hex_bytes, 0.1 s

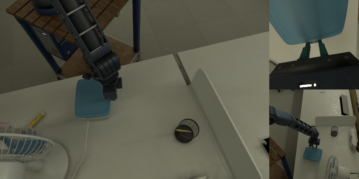R -99 730 346, 0 100 0, -7 0 100, 29. Camera 843, -1 89 45, 100 1 0

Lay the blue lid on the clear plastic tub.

80180B845800800800FFF
